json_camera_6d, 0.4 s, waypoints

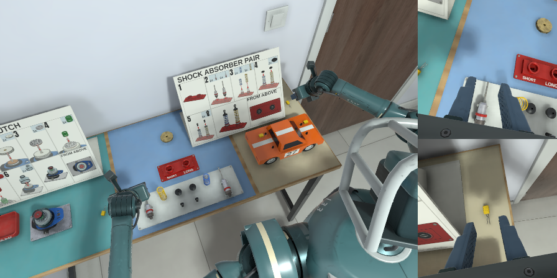R 366 -180 1197, -16 7 98, 92 -35 17, 32. L -248 168 957, -13 -4 99, 93 -35 11, 32. Base. Camera 1832, -5 -53 -85
{"right": {"position": [0.366, -0.180, 1.197], "rotation": [-0.361, -0.933, 0.013, 0.919, -0.353, 0.174], "gripper": 0.032}, "left": {"position": [-0.248, 0.168, 0.957], "rotation": [-0.344, -0.935, -0.088, 0.930, -0.352, 0.108], "gripper": 0.032}, "base": [0.000, 0.000, 0.000]}

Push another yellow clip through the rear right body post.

{"right": {"position": [0.366, -0.180, 1.197], "rotation": [-0.364, -0.931, 0.011, 0.918, -0.357, 0.172], "gripper": 0.032}, "left": {"position": [-0.377, 0.257, 0.954], "rotation": [-0.026, -0.998, -0.065, 0.998, -0.022, -0.051], "gripper": 0.032}, "base": [0.000, 0.000, 0.000]}
